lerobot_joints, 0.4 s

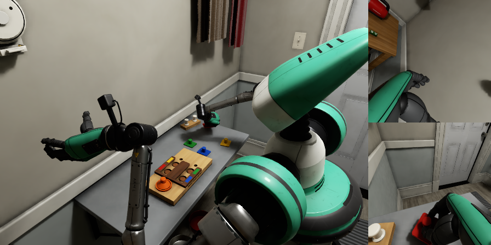R joints 102 39 -123 68 -120 84 -11, 629 -439 53, 49 -27 -83, -50 -87 0, 5, tips 15 32 124, 16 60 125, 7 44 64, -9 41 57, -21 41 52. L joints 38 52 13 136 22 -98 140, 493 396 456, 99 -14 -4, -12 -93 35, 96, tips 15 12 123, 21 -106 124, 4 -106 125, -13 -107 122, -28 -104 102. Torso joints 231. Base. Camera -78 595 771, 57 -65 -50, -76 -65 -1
{"right_j1.pos": 101.5, "right_j2.pos": 39.0, "right_j3.pos": -122.6, "right_j4.pos": 67.8, "right_j5.pos": -120.5, "right_j6.pos": 84.3, "right_j7.pos": -10.5, "right_grip.pos": 5, "right_thumb_x.pos": 15.0, "right_thumb_y.pos": 32.1, "right_thumb_z.pos": 123.9, "right_index_x.pos": 15.8, "right_index_y.pos": 59.8, "right_index_z.pos": 125.3, "right_middle_x.pos": 6.7, "right_middle_y.pos": 43.9, "right_middle_z.pos": 64.4, "right_ring_x.pos": -9.4, "right_ring_y.pos": 40.5, "right_ring_z.pos": 57.5, "right_little_x.pos": -21.3, "right_little_y.pos": 40.5, "right_little_z.pos": 52.2, "left_j1.pos": 37.8, "left_j2.pos": 52.2, "left_j3.pos": 13.0, "left_j4.pos": 135.6, "left_j5.pos": 21.6, "left_j6.pos": -97.9, "left_j7.pos": 139.7, "left_grip.pos": 100, "left_thumb_x.pos": 15.0, "left_thumb_y.pos": 12.0, "left_thumb_z.pos": 123.1, "left_index_x.pos": 21.1, "left_index_y.pos": -105.6, "left_index_z.pos": 124.2, "left_middle_x.pos": 4.0, "left_middle_y.pos": -106.2, "left_middle_z.pos": 125.3, "left_ring_x.pos": -12.6, "left_ring_y.pos": -106.9, "left_ring_z.pos": 121.5, "left_little_x.pos": -28.1, "left_little_y.pos": -104.4, "left_little_z.pos": 102.2, "t1.pos": 231.5, "forward.pos": 0.0, "left.pos": 0.0, "turn_left.pos": 0.0}

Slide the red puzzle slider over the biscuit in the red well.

{"right_j1.pos": 105.1, "right_j2.pos": 41.6, "right_j3.pos": -123.2, "right_j4.pos": 81.3, "right_j5.pos": -123.9, "right_j6.pos": 86.0, "right_j7.pos": -8.3, "right_grip.pos": 0, "right_thumb_x.pos": 17.0, "right_thumb_y.pos": 43.1, "right_thumb_z.pos": 120.9, "right_index_x.pos": 17.0, "right_index_y.pos": 49.0, "right_index_z.pos": 122.1, "right_middle_x.pos": 6.7, "right_middle_y.pos": 44.9, "right_middle_z.pos": 63.4, "right_ring_x.pos": -10.4, "right_ring_y.pos": 40.9, "right_ring_z.pos": 56.9, "right_little_x.pos": -21.3, "right_little_y.pos": 41.4, "right_little_z.pos": 51.4, "left_j1.pos": 37.7, "left_j2.pos": 52.2, "left_j3.pos": 13.0, "left_j4.pos": 135.6, "left_j5.pos": 21.6, "left_j6.pos": -97.8, "left_j7.pos": 139.6, "left_grip.pos": 100, "left_thumb_x.pos": 15.0, "left_thumb_y.pos": 11.9, "left_thumb_z.pos": 123.1, "left_index_x.pos": 21.1, "left_index_y.pos": -105.6, "left_index_z.pos": 124.2, "left_middle_x.pos": 4.0, "left_middle_y.pos": -106.2, "left_middle_z.pos": 125.3, "left_ring_x.pos": -12.6, "left_ring_y.pos": -106.9, "left_ring_z.pos": 121.5, "left_little_x.pos": -28.1, "left_little_y.pos": -104.4, "left_little_z.pos": 102.2, "t1.pos": 231.5, "forward.pos": 0.0, "left.pos": 0.1, "turn_left.pos": 0.0}
